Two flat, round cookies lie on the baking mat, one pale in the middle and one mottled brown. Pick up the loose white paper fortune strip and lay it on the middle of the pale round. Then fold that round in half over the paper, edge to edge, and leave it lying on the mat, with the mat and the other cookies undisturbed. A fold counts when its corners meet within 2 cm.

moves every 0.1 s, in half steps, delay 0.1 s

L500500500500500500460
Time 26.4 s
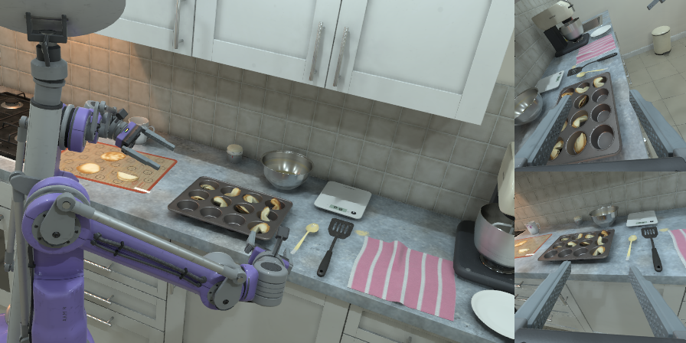C526 R535675512507527596594530485080e441615426 L459669597592534479468532411080e416616513

L497504506503498506460
L492512517509494514460
L488520530514488525460
L482526541519484535462
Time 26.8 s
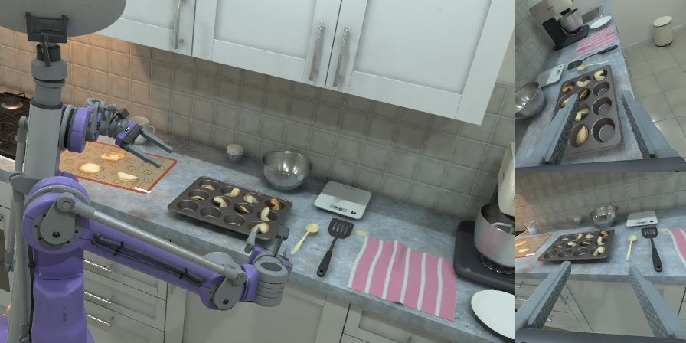C526 R535675512507527596594530485080e441615426 L458671600590541483468534411052e416616512

L479530547523482542500
L476530550524480544500
L475530548526478545500
L472530548526478545500
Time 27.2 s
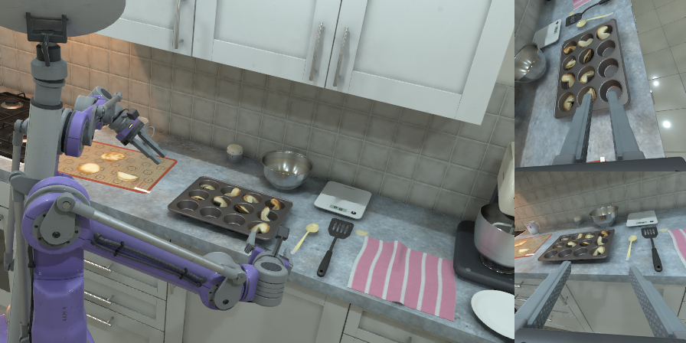C526 R535675512507527596594530485080e441615426 L453678611571570507469540414021e417616504

L473528547526480545500
L472526548526480545500
L472524545524478546500
L472522545524478546500
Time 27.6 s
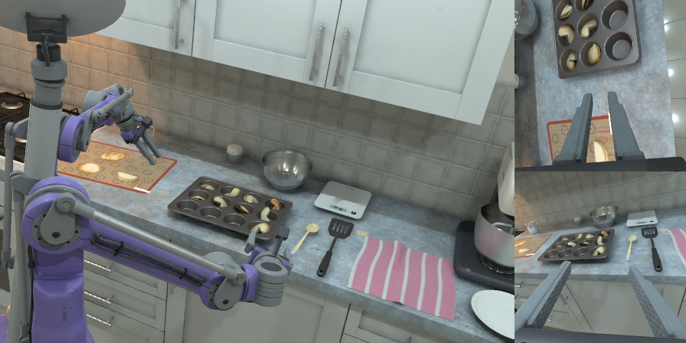C526 R535675512507527596594530485080e441615426 L447683620545585528468545416021e416616500

L472522545522480544500
L472526548517482542500
L469534554497486534500
L467544560469490520500
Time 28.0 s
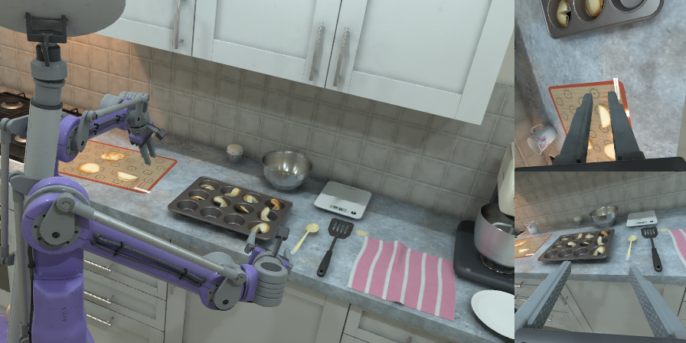C526 R535675512507527596594530485080e441615426 L441689632510590542464542417021e415616505

L467550560452494512500
L471550555449494509500
L476540541458496506500
L482528527468496504500
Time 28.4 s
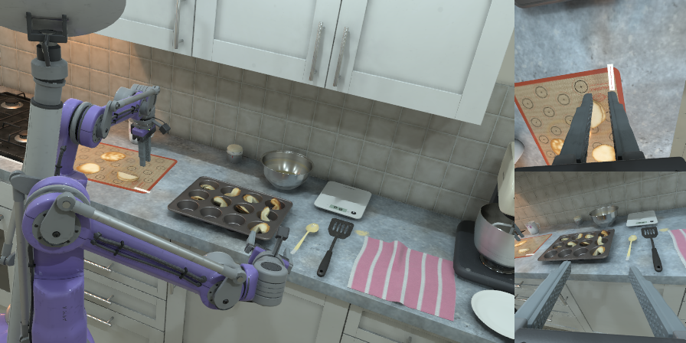C526 R535675512507527596594530485080e441615426 L434700644502600509466509406021e419622536

L489514514480498503500
hold
L500500500499500501500
L501500499
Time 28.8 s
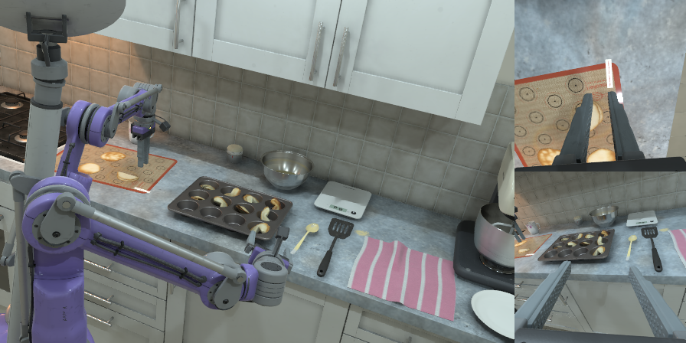C526 R535675512507527596594530485080e441615426 L433702646500600500467500406021e420626543

hold
L501510496
L504522487
L507534479500498500500
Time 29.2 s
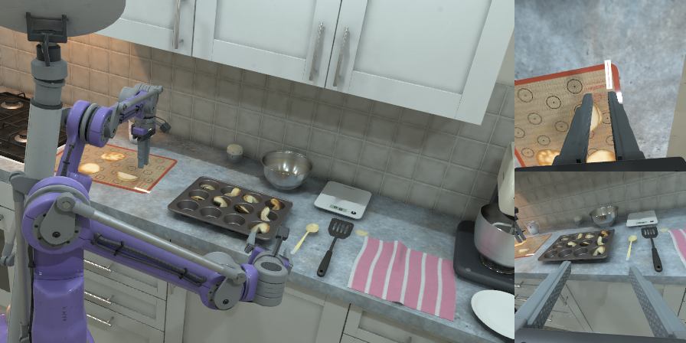C526 R535675512507527596594530485080e441615426 L433704644500600500467500406021e420625542

L507546476
L506550480
L506546486
L504538493
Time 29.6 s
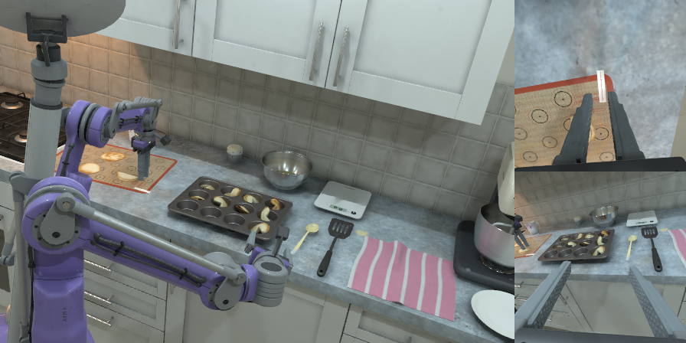C526 R535675512507527596594530485080e441615426 L434713640500600500468500405021e421625541

L500526497
L500516500
L500506500
hold
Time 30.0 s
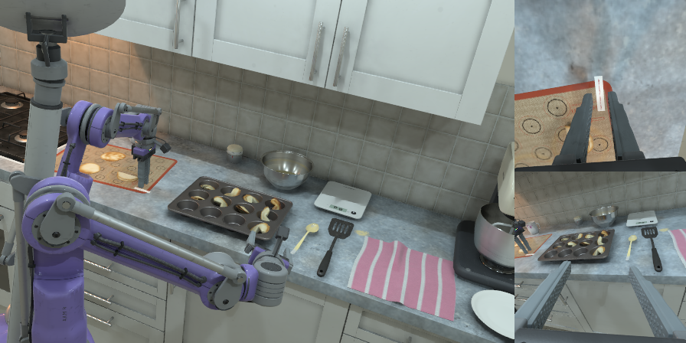C526 R535675512507527596594530485080e441615426 L435718640500600500468500405021e421625542

hold
hold
L500504500
L500506500
L500508500
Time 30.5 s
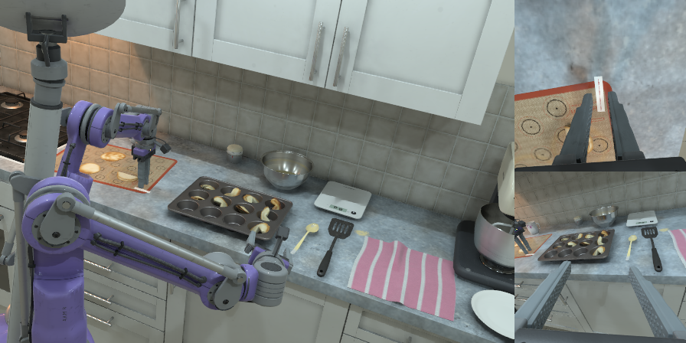C526 R535675512507527596594530485080e441615426 L435718639500600500468500405021e421625542

L500508500
L500508500
L500508500
L500508500
